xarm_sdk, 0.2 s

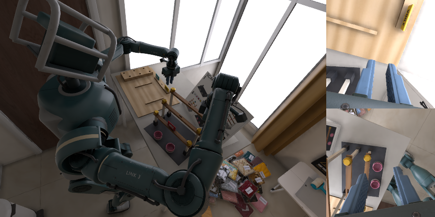R 458 -218 379, 1 0 -100, -71 -70 0, 41. L 519 301 176, -1 -1 -100, 97 23 -1, 19. Base. Camera 158 -492 869, 26 62 -74, 95 -31 8
right.set_servo_cartesian([458.4, -217.7, 379.2, -179.8, -0.3, -45.5])
right.set_gripper_position(315)
left.set_servo_cartesian([519.1, 300.8, 175.9, -179.5, 0.2, 103.6])
left.set_gripper_position(147)
base.move(0.0, 0.0, 0.0)

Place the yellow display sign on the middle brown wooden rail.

right.set_servo_cartesian([458.3, -218.0, 379.2, -179.8, -0.3, -45.5])
left.set_servo_cartesian([530.6, 340.2, 136.9, -179.5, 0.2, 102.1])
base.move(0.0, 0.1, 0.0)
